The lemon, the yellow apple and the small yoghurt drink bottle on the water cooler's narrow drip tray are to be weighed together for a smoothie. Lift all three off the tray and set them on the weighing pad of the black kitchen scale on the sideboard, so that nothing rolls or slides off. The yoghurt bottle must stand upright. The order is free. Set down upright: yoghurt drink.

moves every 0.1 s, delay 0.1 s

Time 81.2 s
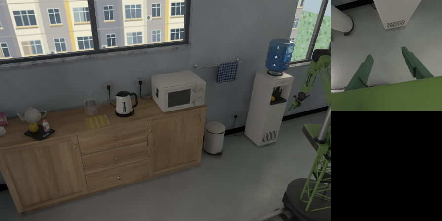C530 R857869895482593533589500546075e867697852

B503492497
hold
hold
hold
R498500511502496501500
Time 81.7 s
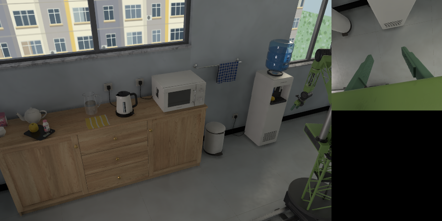C530 R863869896483593534589500545075e873697853

R495499523505492503500
R493499533507488504500
R492498540508486505500
R491498543508485506500
R491498543508485507500
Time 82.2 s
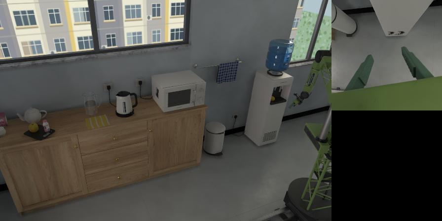C530 R860869910472588538580500559075e876701856

R491497542508485508500
R491497542508485508500
R491498541507485508500
R490497541507485509500
R491497541506485509500
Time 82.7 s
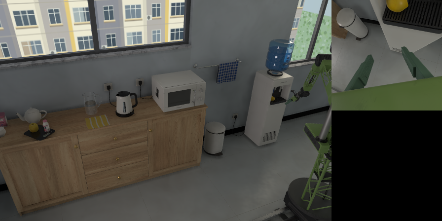C530 R855867933449577538560500580075e882713861

R491497541506485509500
R489498541505485510500
R487499542504485510500
R485501543504486510500
R483502541504488509500
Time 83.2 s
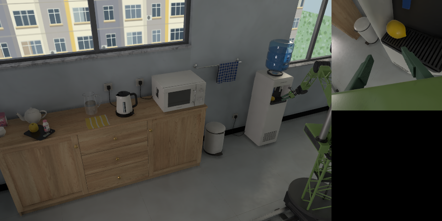C530 R849866955428564526535501594075e886734869

R484504532502492506500
R486503520501496503500
R491501510
R497502504
R500501502501501501500
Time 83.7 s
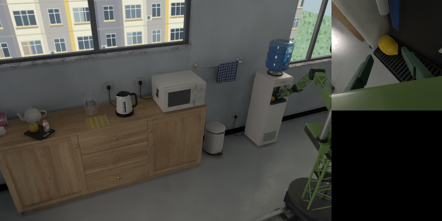C530 R841868970419557517521501598075e883753874

hold
hold
R500499500
hold
hold
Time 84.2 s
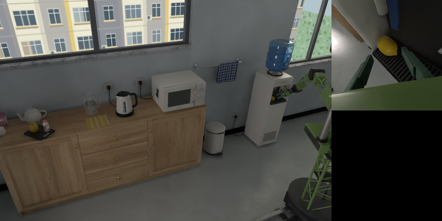C530 R841868970419556518522500598075e883754874

hold
R501500500
hold
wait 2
R491506503
R483513505
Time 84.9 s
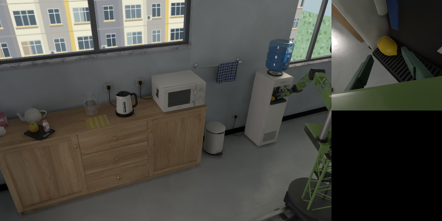C530 R842868970419556518522500598075e884754874

R478516506
R479514506
R480514505
R482513504
R486510503
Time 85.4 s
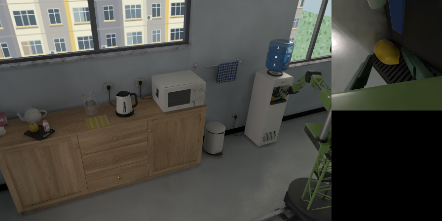C530 R831875973419556518522500598075e877762876

R488509502
R493505502
hold
hold
R500500500500500500481
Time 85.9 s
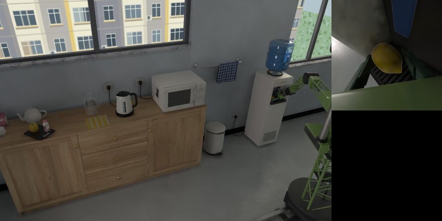C530 R826879974419556518522500598075e873766877

hold
hold
hold
hold
hold
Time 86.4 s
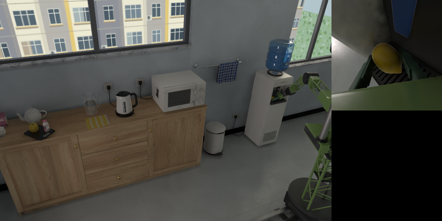C530 R826879974419556518522500598063e873766877

hold
R506492495
R513486488
R521484479
R525488471
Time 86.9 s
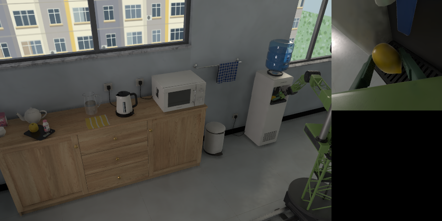C530 R830875971419556519522500597062e875761876

R527487466500503500500
R526486464500508500500
R522488466499513500500
R519489469499516500500
R515490472500517500500
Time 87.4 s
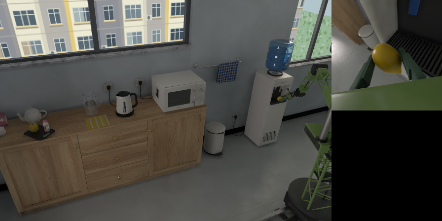C530 R843868953423555531537500593062e884739871

R513491475500518500500
R512492477499518500500
R511491477499519500500
R511491477500519500500
R511492477500519499500
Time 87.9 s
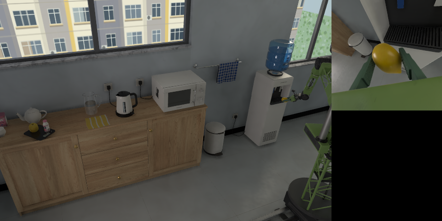C530 R850863939438555556567500574062e885721864

R512493478500519500500
R512491477500519500500
R512492477500519500500
R512491477500519500500
R513492477500518500500
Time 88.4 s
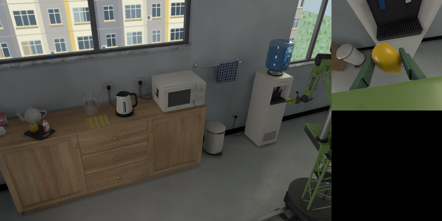C530 R857859926462556574589500546062e880711860

R512492478500517500500
R509494483500514500500
R506496488500510500500
R503498494500506500500
hold
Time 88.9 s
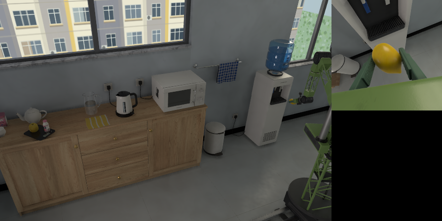C530 R863856917482556581598500521062e874705858

hold
hold
hold
B499502501
B497506503
B495511505
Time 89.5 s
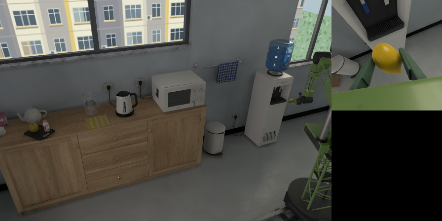C530 R862856916483556581598500521062e873705858

B493516506
B491520508
B489524510
B487528512
B485533514
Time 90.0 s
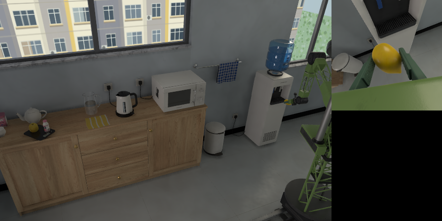C530 R844856912480556580597500524062e859705854

B484537515
B484541517
B483544518
B481548519
B480552521
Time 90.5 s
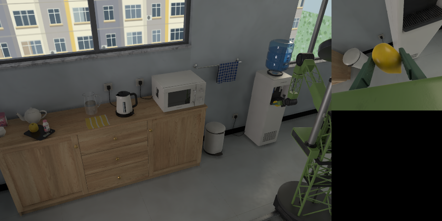C530 R808856902475556579595500530062e828705846

B480555522
B481558523
B481560524
B481563525
B483565525
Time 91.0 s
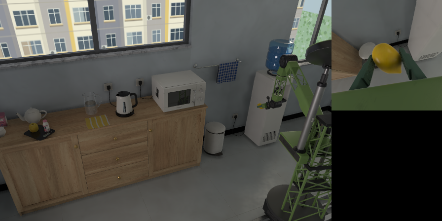C530 R757856886468556577592500538062e783705832

B483567525
B483568526
B485569526
B487569527
B488569526
